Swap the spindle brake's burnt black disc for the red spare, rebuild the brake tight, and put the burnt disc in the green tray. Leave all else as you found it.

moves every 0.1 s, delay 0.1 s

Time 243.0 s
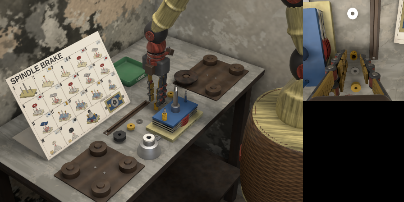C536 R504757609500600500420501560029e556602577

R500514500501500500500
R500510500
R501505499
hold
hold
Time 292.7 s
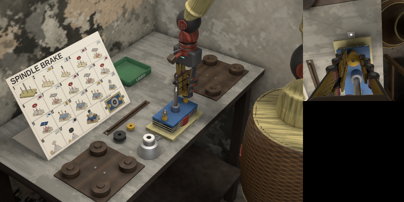C536 R531743602501600500566499425027e578586568

R499498500501561500516
R499498500501561501500
R500498500501553501500
R500498500500512501500
R500498500500467500500
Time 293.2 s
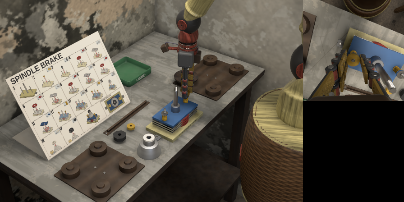C536 R531743602501600500474500403031e578586568

R501498500501445500500
R501498499501440500500
R501499499500440500500
R501499499500440500500
R501499500500440500500
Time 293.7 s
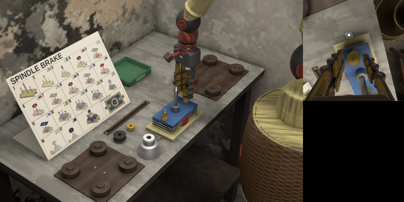C536 R531743602500600500576500435043e578586568

R501498500500440500500
R501498500500440500500
R501498499500440500500
R501499499500440500500
R501499499500440500500
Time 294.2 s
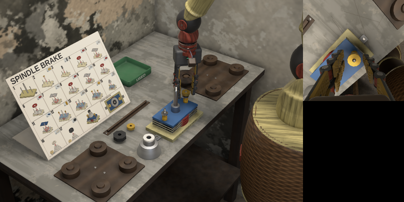C536 R531743602500600500596500529043e578586568

R501499500500440500500
R501498500500440500500
R501498500500440500500
R501499499501440500500
R501499499501440500500
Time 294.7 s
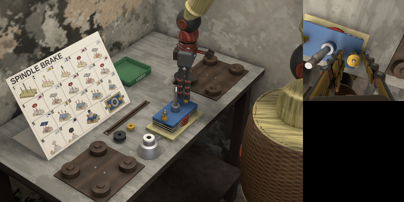C536 R531743602500600500517500599043e578586568

R501498499500440500500
R500498500500440500500
R501499500500440500500
R501499499500440500500
R501498499500440500500
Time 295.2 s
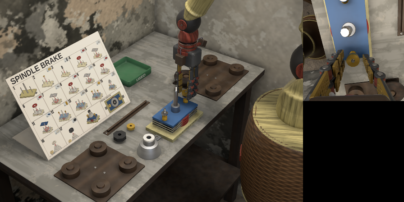C536 R531743602500600500419500559043e578586568

R501498499501440500500
R501499500501440500475
R501499499500440500500
R500498499500444500500
R501498500500465500500
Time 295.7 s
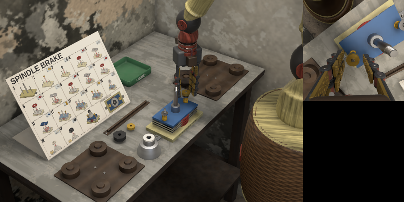C536 R531743602500600500411501454043e578586568

R501499500500487500500
hold
hold
hold
hold
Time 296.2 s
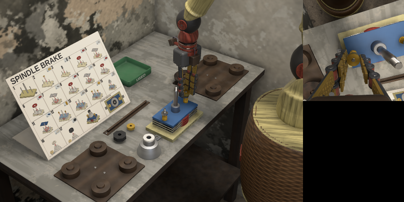C536 R531743602501600500423501436028e578586568

R500498499500525500500
R500498499500550500500
R500498499500560500500
R500498499500560500500
R500498499500561500500
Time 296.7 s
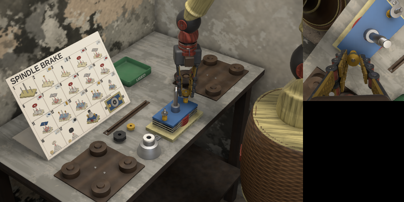C536 R531743602501600500400501499027e578586568

R500498499500561500500
R500498499500561500500
R500498499500561500500
R500498499500561501500
R500498499500561501500
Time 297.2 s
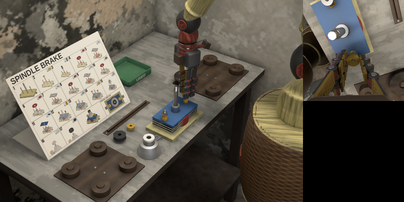C536 R531743602501600500454500589027e578586568

R500498499500561500500
R500498499500561500500
R499498499500561501500
R499498499500561501500
R499498499500561501500
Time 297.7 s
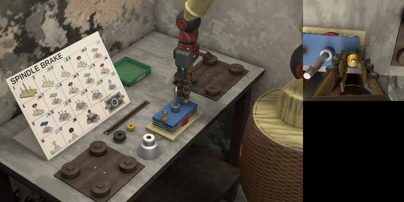C536 R531743602501600500560500580027e578586568

R499498499500561501500
R499498499501561501500
R499498499501561500500
R499498499500561501500
R499498499500561501500
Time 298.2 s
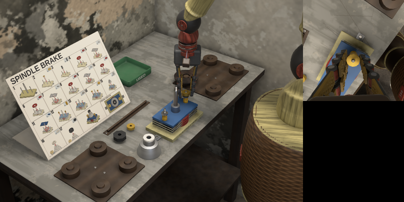C536 R531743602501600500598499482027e577586568

R499498499500561501500
R499498500501561501500
R499498500501561500500
R499498500501561500516
R499498500501561501500
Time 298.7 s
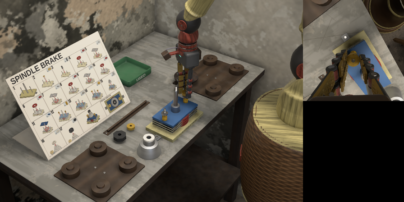C536 R531743602501600500528499404027e577586568

R499498500501553501500
R499498500501512501500
R500498500500468501500
R500498500500447500500
R501498499501442500500
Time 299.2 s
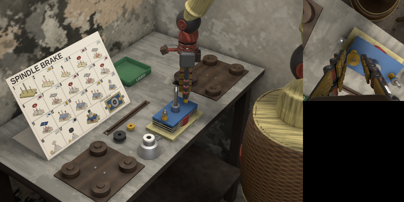C536 R531743602501600500518500402041e577587568

R501498499501441500500
R502498499500442500500
R501499499500442500500
R501499500500442500500
R501499500500442500500
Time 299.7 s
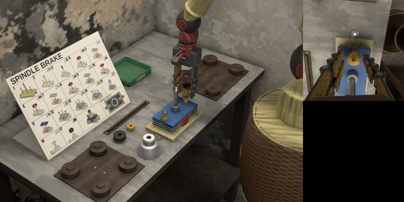C536 R531743602500600500591500459043e578586568

R501498500500442500500
R501498499500442500500
R501498499500442500500
R501499499500441500500
R501499500500441500475
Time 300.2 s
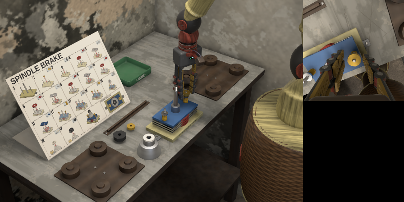C536 R531743602500600500572500570043e578586568

R501499500500442500500
R501498500500446500500
R501498499501466500500
R501499499501487500500
R501499499
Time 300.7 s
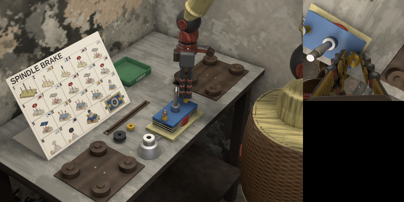C536 R531743602500600500507500600028e578586568

hold
hold
hold
R501499499500524500500
R501499499500548500500
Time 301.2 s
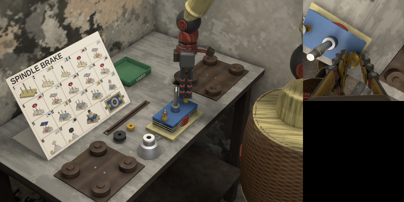C536 R531743602500600500510500600027e578586568

R500499499500558500500
R500499499500559500500
R500499498500559501500
R500499498500558501500
R500499498500558501500
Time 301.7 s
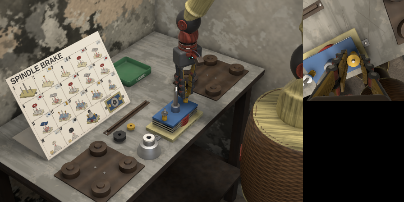C536 R531743602501600500592499540026e578586568

R500499498500558501500
R499499498500559501500
R499499498500559501500
R499499499500558501500
R499499499500558501500
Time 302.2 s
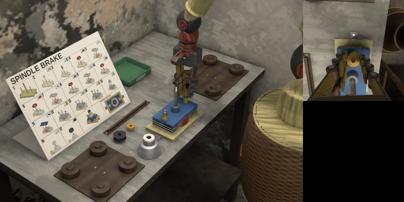C536 R531743602501600500579499438026e578586568

R498499499500559501500
R498499499500559501500
R498499499500558501500
R498499500500554500500
R498499500501535500500
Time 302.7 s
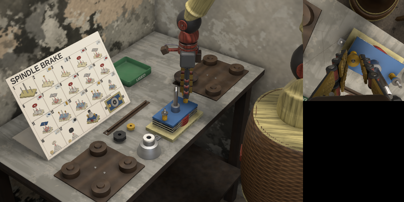C536 R531743602501600500484500401026e578587568

R499499500501514501500
hold
hold
R501498499500500500500
hold
hold
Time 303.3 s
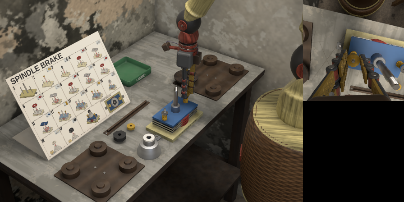C536 R531743602501600500463500407026e577586568

hold
R501498500500500500513
R500498500
R499498500500499501500
hold
R499498500
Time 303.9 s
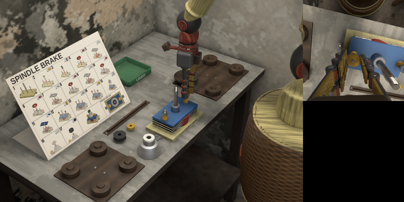C536 R531743602500600500464500407033e578586568

hold
hold
hold
hold
R501493500
R501485500
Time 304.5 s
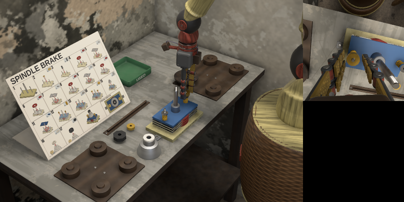C536 R531742602500600500464500407040e578586568

R501475499
R501467498
R498463498
R495464497
R489471495500496499500
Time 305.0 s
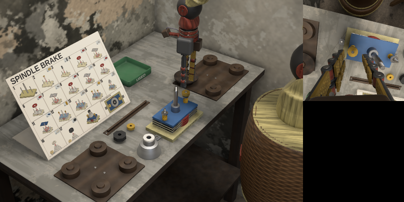C536 R530728601500600500463500407040e585580562

R485479493500489499500
R484487493499476500500
R485493493499464500500
R483497492500454500500
R479499490500449500500
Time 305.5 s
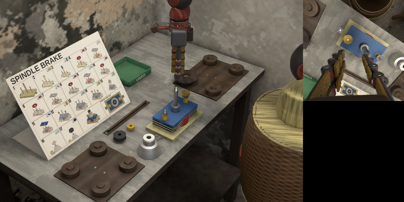C536 R522720598501600500504500400040e586578558

R474500489500447501500
R471503487499447500500
R470503486500446500500
R471504486500446500500
R471503487499447501500
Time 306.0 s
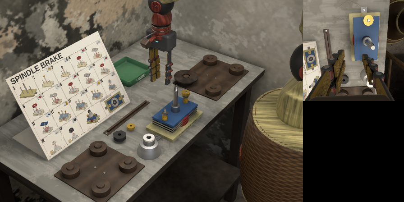C536 R507722591501600501586499449040e577581558

R471503487499447501500
R471504487499447501500
R472505487500447501500
R475505489500447501500
R479506491500449501500
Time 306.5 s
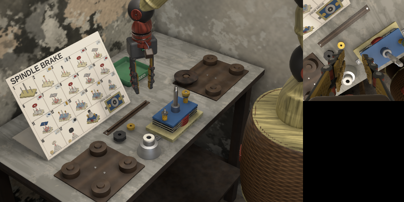C536 R491725584501600501590499543040e566586558

R485507493500457500500
R488510495500468500500
R488519495499482501500
R488531495
R492539497
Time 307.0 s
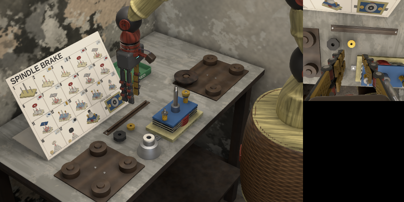C536 R483733580501600500550500586040e558591557

R498542499
R501542500
R502538500
R502528500
R502517500
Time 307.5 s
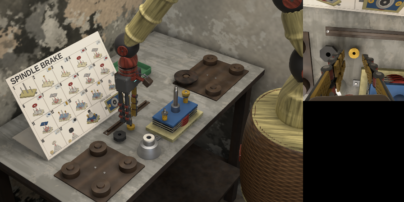C536 R481755579501600500551500586040e546603560

R501506501
hold
hold
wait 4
R502499501
hold
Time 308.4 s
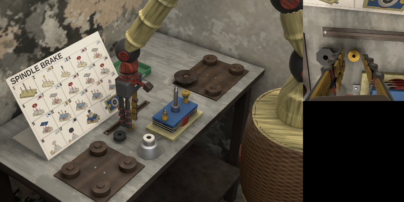C536 R481758579500600500551500586040e544606561

hold
hold
R501504500
R501510500
R501513500
R501511501501501500500
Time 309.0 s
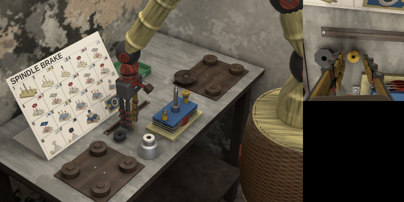C536 R481760580500600500551500586040e543608562

R501506501
R502501500500500500500
hold
R501498500500500500478
hold
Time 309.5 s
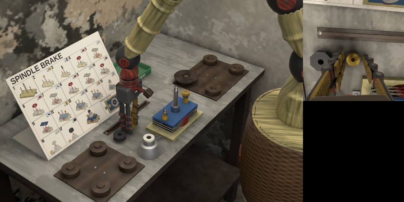C536 R481764580501600500551499586040e541610562

hold
hold
hold
hold
hold
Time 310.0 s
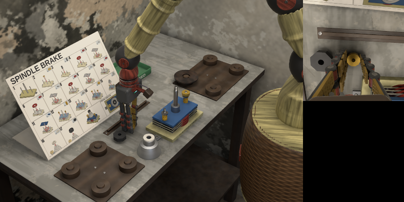C536 R481764580501600500551499586028e541610562

hold
hold
hold
hold
hold
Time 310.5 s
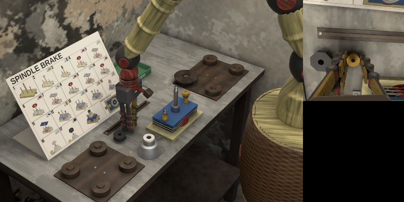C536 R481764580501600500551499586027e541610562

R501493500
R502485500
R504474500
R507468499500499500500
R511467498500495500500
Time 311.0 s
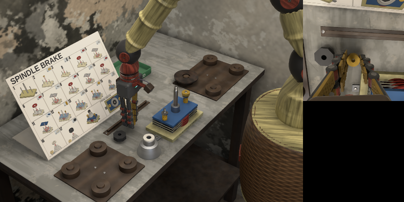C536 R482757580500600501551499586027e544606561

R514472498500489500500
R512480499499475500500
R510486499499461499500
R510489499500452499500
R511490499500448500500
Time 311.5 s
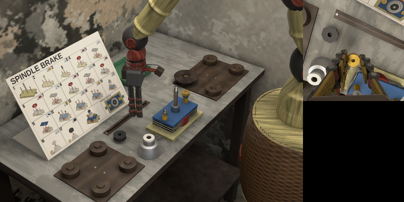C536 R488746579500600500509500600027e553597559

R514489498500447500500
R516488498500446500500
R517488498500446500500
R518489498500447500500
R518489497500447500500
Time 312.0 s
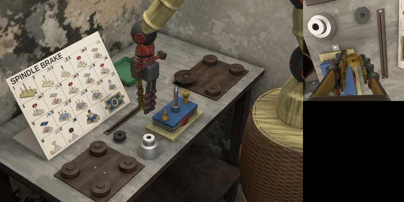C536 R495741578500600500422500562027e559592557

R518490497500446499500
R516491498500446499500
R514492498500447500500
R512493498500447500500
R510493499500448500500
